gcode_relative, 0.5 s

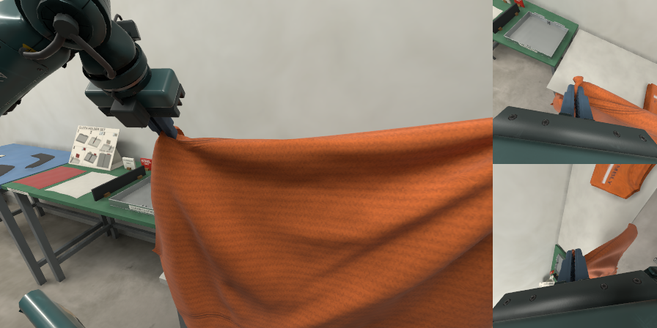R 465 -193 1407, 64 33 -69, -45 -56 -69, 4. L 366 342 1336, 63 25 -73, 37 -93 0, 5. Base. Head 28 22. Camera 111 44 1422, 82 44 -38, 47 -88 0

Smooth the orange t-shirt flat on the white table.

T1 G91 G1 X3.9 Y6.1 Z-92.8 A-2.7 B2.5 C-0.1 S0.9
T2 G91 G1 X4.8 Y8.0 Z-61.0 A-2.2 B5.9 C1.7 S6.9
